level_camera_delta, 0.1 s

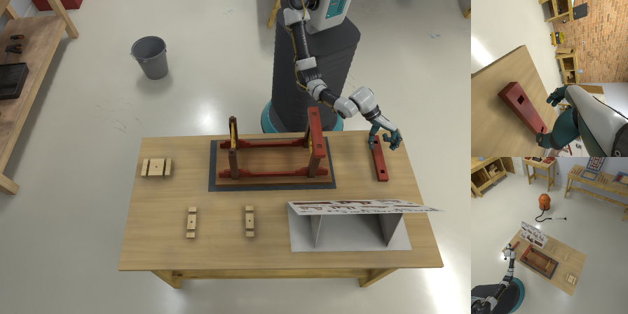R 518 1090 689, -2 79 -61, 100 0 -4, 64, tips 15 7 124, 24 86 125, 7 87 125, -10 41 66, -21 39 59. Base. Camera 1156, -5 85 52, 100 6 0

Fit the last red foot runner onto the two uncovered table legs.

R499513498500500500501t500500500i500500500m500500500r500500500l500499499 B500500500
